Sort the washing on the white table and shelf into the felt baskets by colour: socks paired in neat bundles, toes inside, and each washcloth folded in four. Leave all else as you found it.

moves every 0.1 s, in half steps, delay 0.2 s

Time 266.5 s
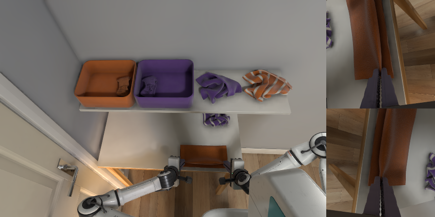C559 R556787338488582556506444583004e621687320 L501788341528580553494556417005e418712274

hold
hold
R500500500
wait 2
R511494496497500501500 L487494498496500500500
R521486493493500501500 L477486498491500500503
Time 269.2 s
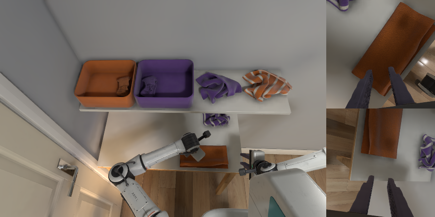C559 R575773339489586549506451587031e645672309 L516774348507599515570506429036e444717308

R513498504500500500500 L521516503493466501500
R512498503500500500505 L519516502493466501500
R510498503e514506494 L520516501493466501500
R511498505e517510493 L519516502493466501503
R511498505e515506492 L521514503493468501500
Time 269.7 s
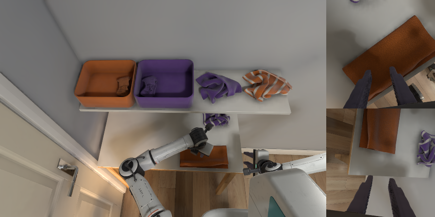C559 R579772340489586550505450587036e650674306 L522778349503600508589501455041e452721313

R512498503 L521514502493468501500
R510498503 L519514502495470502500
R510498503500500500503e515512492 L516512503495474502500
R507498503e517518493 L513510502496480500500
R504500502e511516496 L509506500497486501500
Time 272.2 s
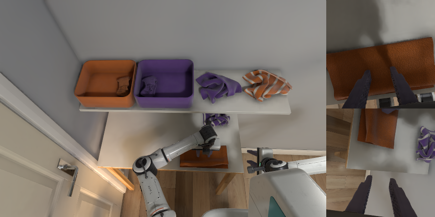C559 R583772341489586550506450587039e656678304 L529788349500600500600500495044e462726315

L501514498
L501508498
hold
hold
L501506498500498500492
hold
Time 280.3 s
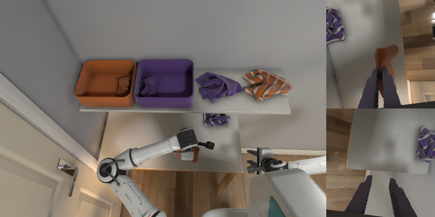C559 R583772341489586550506450587039e656678304 L507742343502597525494525404009e436698306

hold
hold
hold
hold
hold
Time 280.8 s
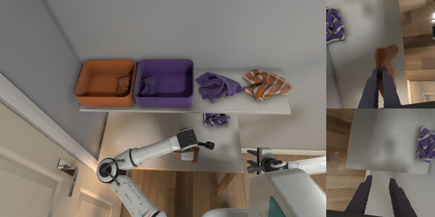C559 R583772341489586550506450587039e656678304 L507742343502597525494526404009e436698306

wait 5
R494500499501500507500
R487502500498500517500
R478502500496500527500
R472502502498500532500
R470502501497500534500
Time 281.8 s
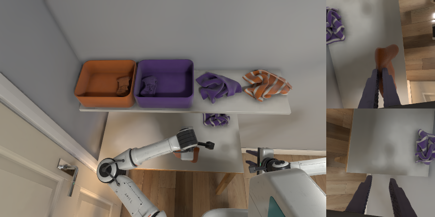C559 R580772341479585549512452587039e661681301 L507742343502597525494526404009e436698306

R470500501496500536500
R471498504496500536500
R471500504497500534500e534548467
R472500502499500535500
R472498502499500535500
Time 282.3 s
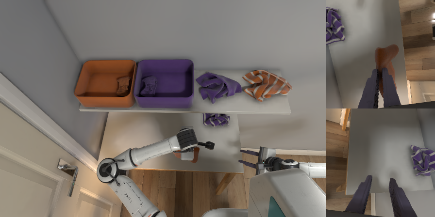C559 R571772342453575546526462589039e670692292 L507742343502597525494526404009e436698306

R472498502497498534500
R472498502497498534500e517552470
R473496500496500536500e515564465
R475496501496500536500
R474496503499500535500
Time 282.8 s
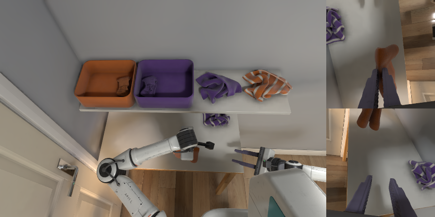C559 R564772342430557544536475590039e675706284 L507742343502597525494525403009e436698306

R474496503499500535500
R477496502497500534500
R477496502497500534500
R479496501498500532500e487544489
R483496503498500528500e487528498
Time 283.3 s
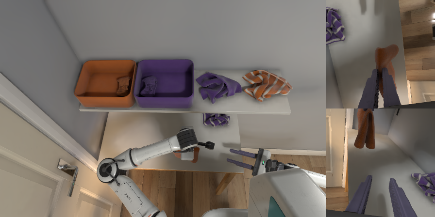C559 R557771343415532542542491590039e674721279 L507742343502597525494526404009e436698306

R487496505499502520500e489518504
R489498499498500514500e492514503
R494500499498500508500
hold
hold
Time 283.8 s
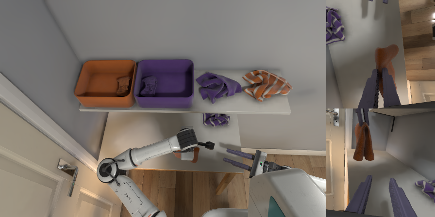C559 R553770343411517542543500590039e671726279 L507742343502597525494526404009e436698306

hold
R500498500
R502490501e502488501 L500490500e498488499
R502474501e502472501 L500474500e498472499
R500460500e502460501 L500460500e500460500
R498450499e503456499 L500450500e502456501
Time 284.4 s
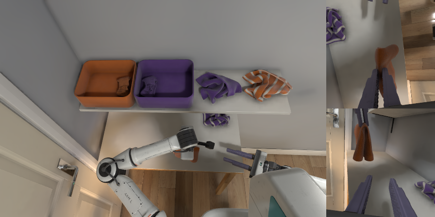C559 R554767343411517542543500590039e671723279 L507739343502597526494526404009e436695306

R500454500e503456499 L500454500500502500500e500458500
R500462500e500460500 L500460500e500460500
R500462500e500460500 L500462500e500460500
R500462500e500462500 L500464500e500462500
R500474500e497468501 L500474500e498468499
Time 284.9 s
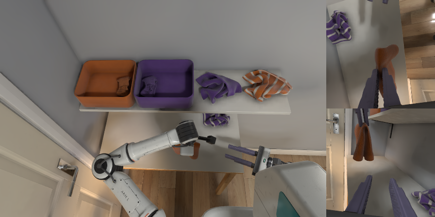C559 R553754343411517542543500590039e672712279 L506726343502597526493526404009e436683306

R500490500e497482501 L500488500e499482497
L500498500
hold
hold
L500498500
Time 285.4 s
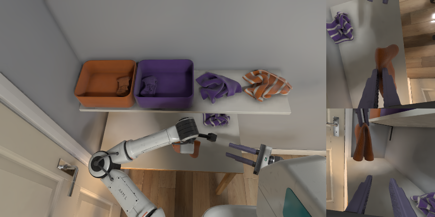C559 R553751343411517542543500590039e671707279 L507723343502597525493526404009e436679306

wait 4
L488486501502500501500
L474470503504500500500
L461456503
L451446505504500500500
L446442505506500501500
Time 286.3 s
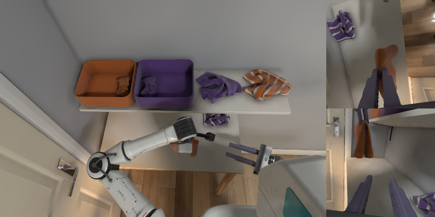C559 R553751343411517542543500590039e671707279 L503719344502596528493528404009e432677303

L446442505506500501500
L448442506504500500500
L448442506504500500500
L448442506506500501500
L448442506506500501500
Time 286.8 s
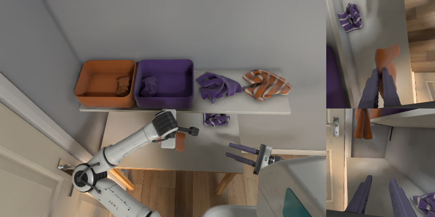C559 R553751343411517542543500590039e671707279 L488703345503595532494532406009e425672294

L448444506506500501500e482482469
L447444508506500501500e483476467
L444444511509500500500e486480469
L444448515512500499500
L443448517512500499500
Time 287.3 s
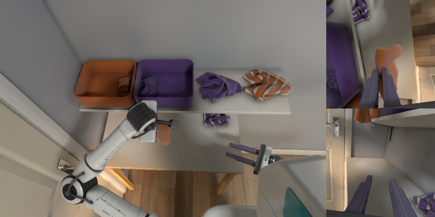C559 R553751343411517542543500590039e671707279 L473687347503593538493538408009e421667285

L443448517511500501507
L443448517513498502500
L443448517513498500500
L443448517513500500500
L443448517513500500500
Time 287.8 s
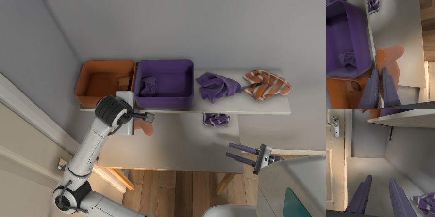C559 R553751343411517542543500590039e671707279 L457672352503588548494548412009e419666280

L441448516513500500500
L442450519513500500500
L444460528513498500500
L446472543513498500500
L449482555513500500500
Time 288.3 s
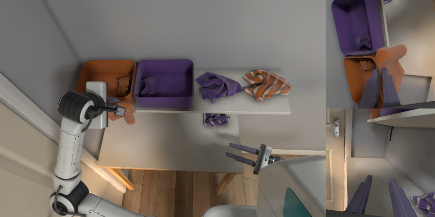C559 R553751343411517542543500590039e671707279 L441658357505582558494558419009e419664279

L449490560515500501500
L451492561515498501500
L450492562516498499500
L450492562516500499507
L448492562515500501500
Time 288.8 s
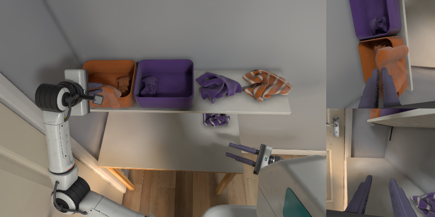C559 R553751343411517542543500590039e671707279 L427654372505574567495567426009e420664282

L452492561515498501500
L460496565515498501500
L473506569515500501500
L484518574513500500500
L490524575512498499500
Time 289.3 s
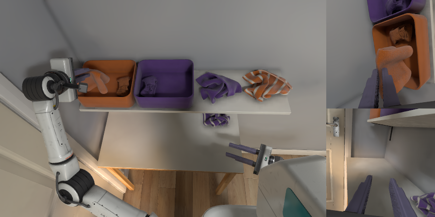C559 R553751343411517542543500590039e671707279 L414653389506564576495577436008e423664288

L493524574512498499500
L494524573512500499500
L494530568509500500500
L497538552506500501500
L501544534
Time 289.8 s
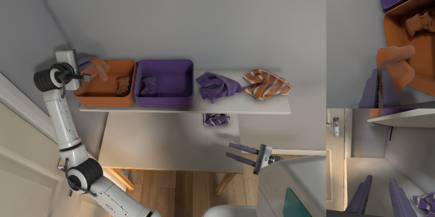C559 R553751343411517542543500590039e671707279 L411660410506556582496583444008e429665297

L501540521
L502530514
L503516508
hold
hold
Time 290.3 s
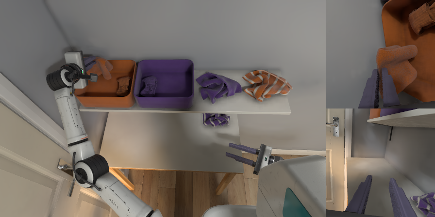C559 R553751343411517542543500590039e671707279 L411670418506555583496584445008e430669299

hold
hold
hold
hold
hold
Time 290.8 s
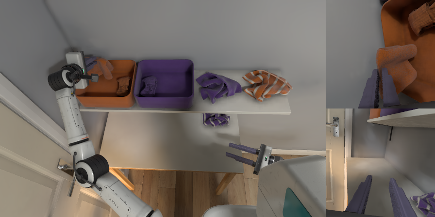C559 R553751343411517542543500590039e671707279 L411670418506555583496584445008e430669299

hold
hold
hold
hold
hold
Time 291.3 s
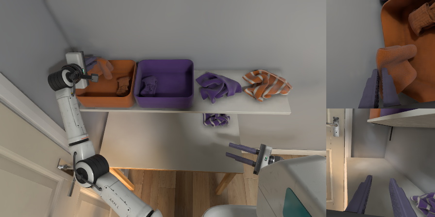C559 R553751343411517542543500590039e671707279 L411670418506555583496584445008e430669299

L499506506503498499500
L500514513
L502522519503500499500
L503528517
L498530499497500501500
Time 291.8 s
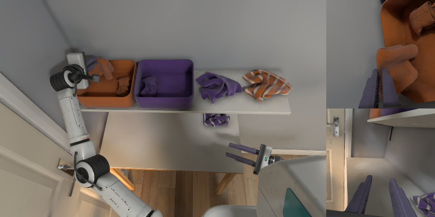C559 R553751343411517542543500590039e671707279 L412673420506554584497584446008e430670300

L496530480493500501500
L496526467491500500500
L499524462488500501500
L498520459487500500500
L498522459484502501500
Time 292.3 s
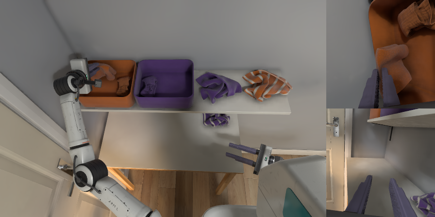C559 R553751343411517542543500590039e671707279 L411680415505559581496581441008e427673295

L499526462482502500500
L498530463479500501507
L498530463479500501500
L497530465478500500500
L497530470475500501500
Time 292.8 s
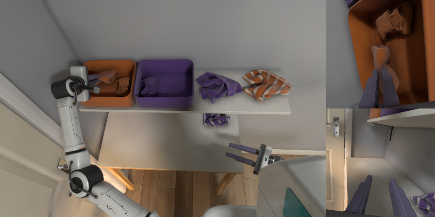C559 R553751343411517542543500590039e671707279 L411688404505572570495570429008e424673292

L499528475472500502500
L502524479472500502500
L501520480477500502500
L499516484483500503507
L497512488486500502500
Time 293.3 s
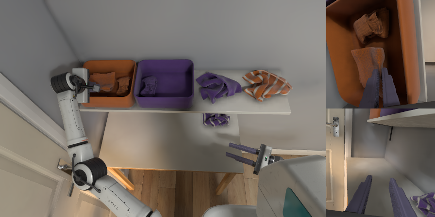C559 R553751343411517542543500590039e671707279 L410695397504586551494551414008e429669298

hold
L501502498
hold
hold
hold
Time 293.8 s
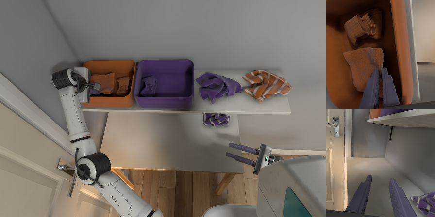C559 R553751343411517542543500590039e671707279 L410697395503589545494545411008e431667300

hold
L499512497490500502500
L500520496481500502500
L501514498486500502500
hold
L499500497
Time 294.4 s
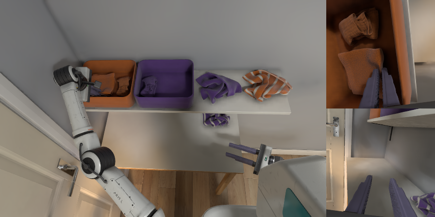C559 R554751343411517542543500590039e671707279 L410699395503593537493537408007e436664306

hold
hold
hold
hold
L500500500500500500513
hold
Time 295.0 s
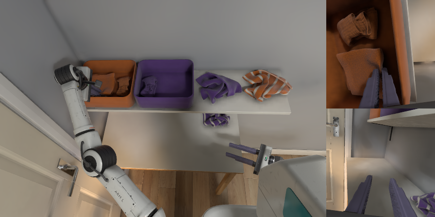C559 R553751343411517542543500590039e671707279 L410699395502593537493537408007e436664305

hold
hold
hold
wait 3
L500488500501500498500
L500474500503500499500
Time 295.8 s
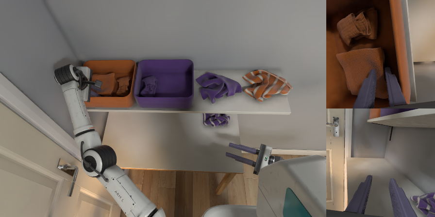C559 R553751343411517542543500590039e671707279 L410699395502593537493537407020e436664305

L500460500504500500500
L500454500504500500500
L501450498508500497500
L504448495513502495500
L503448495514502494500
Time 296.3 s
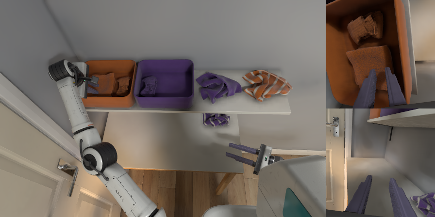C559 R553751343411517542543500590039e671707279 L410689395504591542494542409020e437659305

L501450494514502494500
L504454495513502495500
L504462495511502496500
L502470496509502495500
L501478498506502496500
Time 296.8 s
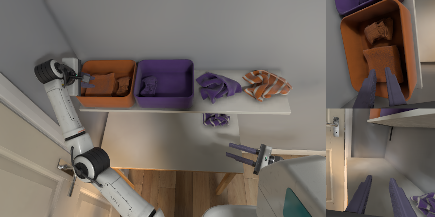C559 R553751343411517542543500590039e671707279 L411675393509585553494553416020e433658300

L503488499
hold
hold
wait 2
L510502485501502498500
L523504467502502496500
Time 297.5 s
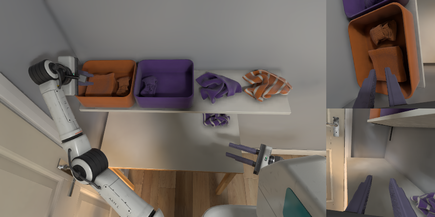C559 R553751343411517542543500590039e671707279 L411672393511583555494556417020e432657299

L531506446501504494500
L541506433502506492500
L546508429502506492500
L546508429502506492500
L546508429500506491500
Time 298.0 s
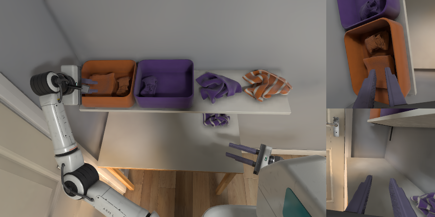C559 R553751343411517542543500590039e671707279 L419674380515581556494557418020e420668284

L547508430500506491500
L548512437500504487500
L552520447497500483505
L556532467495494478500
L562542488493490472509
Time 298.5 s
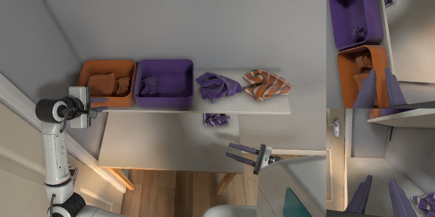C559 R553751343411517542543500590039e671707279 L432677362524579556497559419020e414672265

L562546497491488469500
L562546497491486469513
L562546497492486470500
L562544497492488470504
L561544498492488470500
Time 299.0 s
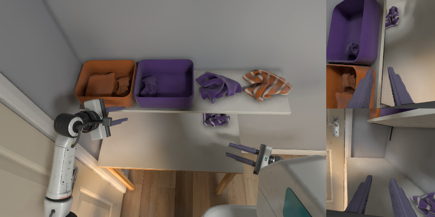C559 R553751343411517542543500590039e671707279 L449689359538575554520551416033e412673255

L561544498492486470500
L560546496492490471500
L557550492490496471500
L554552490488500470500
L551552491488502470503
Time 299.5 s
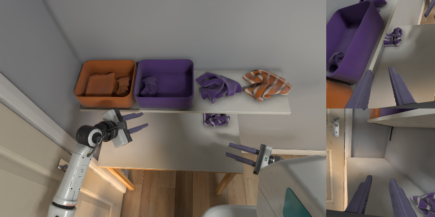C559 R553751343411517542543500590039e671707279 L466701358552566554542535416037e412672250

L552552489488504470500
L551552491488504470500
L546546493489504472500
L539540492489502477500
L530532492491502482500
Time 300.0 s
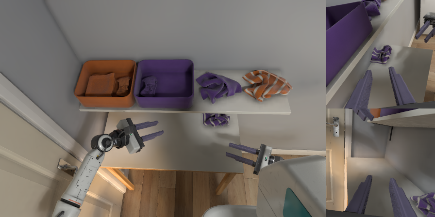C559 R553751343411517542543500590039e671707279 L481716355571554545547511412040e412673253

L522522495495502487500
L512512499
L503504499498500499500
hold
hold
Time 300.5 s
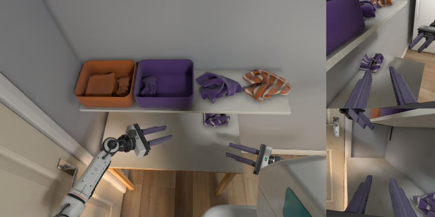C559 R553751343411517542543500590039e671707279 L487722354578547541547500412040e412675256

hold
R500508500e500508500 L500508500e500510500
R500522500e500524500 L500522500e500524500
R500538500e501538498 L500536500e500538500
R500548500e498546499 L500548500e500544500
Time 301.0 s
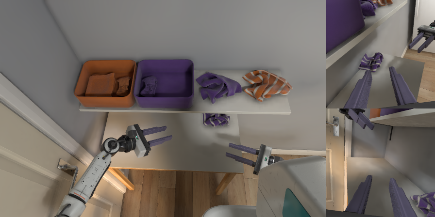C559 R553753343411517542543500590039e671710279 L487725354578547541547500412040e412677256

R500552500e497546501 L500552500e499544502
R500548500e497544501 L500548500e499542502
R500542500e500540500 L500542500e500540500
R500536500e500538500 L500536500e500538500
R500536500e500538500 L500536500e500538500
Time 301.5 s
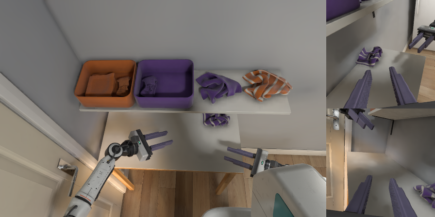C559 R554767343411517542543500590039e671722279 L487738354578547541547500412040e412689256

R500538500e500538500 L500536500e500538500
R500538500e500538500 L500538500e500538500
R498530499e503536499 L500532500e501538498
R498516499e504524500 L500518500e499530497
Re503508499
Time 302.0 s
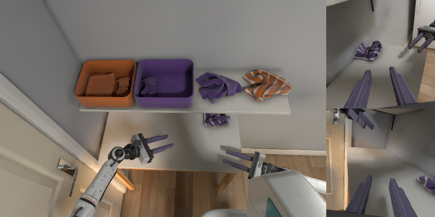C559 R553777343411517542543500590039e671732279 L487748354578547541547500412040e412700256

L500498500
hold
hold
R502502501
R507498512497506496500
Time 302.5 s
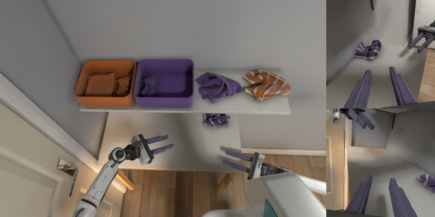C559 R553777343411517542543500590039e671733279 L487749354578547541547500412040e412701256

R512496526493512492500
R517494535490518489500
R521492544486522487500
R525490545485524486500
R526490548487524485500
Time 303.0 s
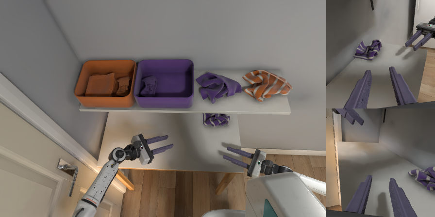C559 R557776351419528551554503584039e671738275 L487749354578547541547500412040e412701256

R527492549487526485500
R527490549485526484500
R528490547485526484500e478510527
R527490546486524487500
R527490546486524487500
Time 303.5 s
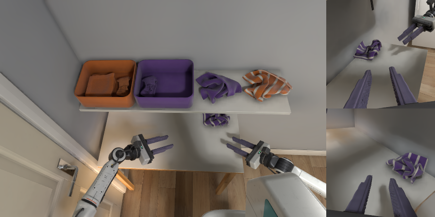C559 R564773364438546563573504568039e666746275 L487749354578547541547500412040e412701256

R527492544485524484500
R526492539487522485500
R521492535490520489500
R516494528491516491500
R511496519493510492500
